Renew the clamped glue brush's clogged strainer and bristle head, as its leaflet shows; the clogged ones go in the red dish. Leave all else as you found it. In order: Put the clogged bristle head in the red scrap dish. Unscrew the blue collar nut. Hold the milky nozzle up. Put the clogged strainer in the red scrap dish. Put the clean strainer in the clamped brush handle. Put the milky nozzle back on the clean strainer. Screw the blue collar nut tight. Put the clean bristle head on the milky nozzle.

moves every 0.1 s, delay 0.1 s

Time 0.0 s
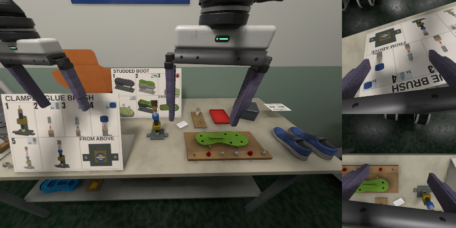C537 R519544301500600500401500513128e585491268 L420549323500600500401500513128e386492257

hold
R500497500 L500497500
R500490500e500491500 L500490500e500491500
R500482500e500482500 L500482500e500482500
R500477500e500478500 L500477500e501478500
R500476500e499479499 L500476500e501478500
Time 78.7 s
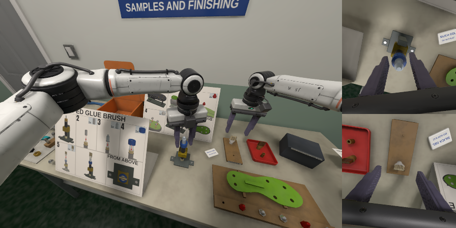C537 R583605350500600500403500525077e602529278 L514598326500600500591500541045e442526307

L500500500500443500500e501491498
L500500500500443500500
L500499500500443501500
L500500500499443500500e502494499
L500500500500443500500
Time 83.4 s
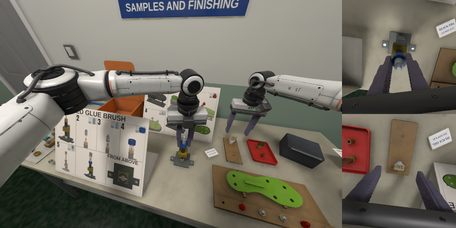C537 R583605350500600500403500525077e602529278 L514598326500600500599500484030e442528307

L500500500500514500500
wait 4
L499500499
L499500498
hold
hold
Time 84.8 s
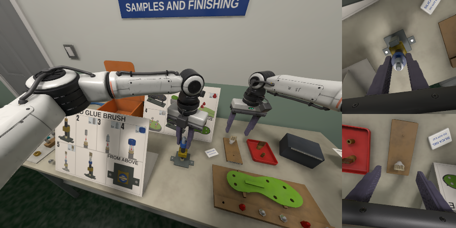C537 R583605350500600500403500525077e602529278 L514598326500600500582500442031e442529307

hold
hold
hold
hold
L500500500500506500500
L500500500500513500500
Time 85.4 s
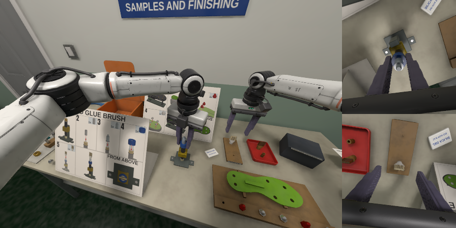C537 R583605350500600500403500525077e602529278 L514598326500600500583500444030e441529307

L500500500500517500500
L500500500500517500500e501499500
L501500500500511500500
L501500500500505500500
hold
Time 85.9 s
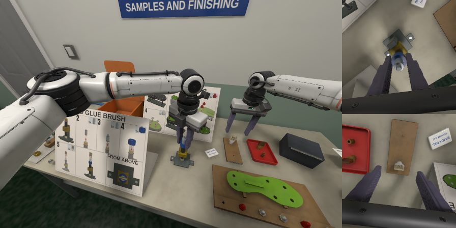C537 R583605350500600500403500525077e603529278 L514598326500600500571500430030e442529307

hold
R500514500500498500470
R500528500500497500500
R500533500
R500530501
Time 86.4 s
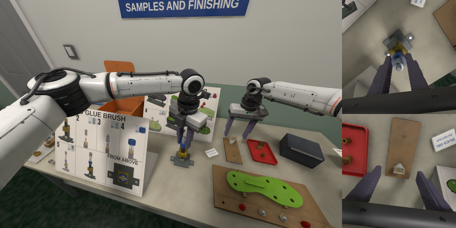C537 R583616350500600499403500523062e602533279 L514598326500600500571500430030e442529307

R500525500
R500519500
R500511500
hold
hold
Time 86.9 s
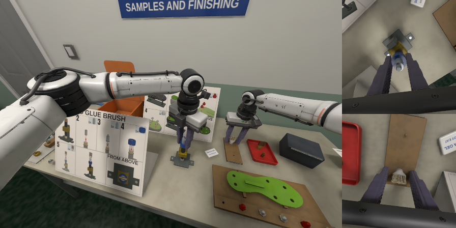C537 R583623350500600500403500523047e602538280 L514598326500600500571500430030e442529307

R500499500500500500460
R500499500500500500460
R500500500500500500460
hold
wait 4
R500500500500500500464
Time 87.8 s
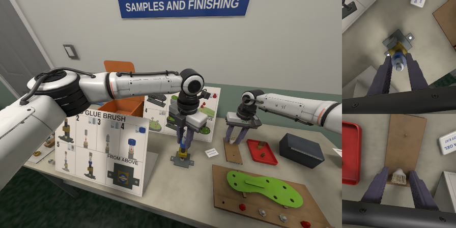C537 R583623350500600500403500523028e602538280 L514598326500600500571500430030e442529307

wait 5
L500500500500500500514
hold
hold
hold
L500500500
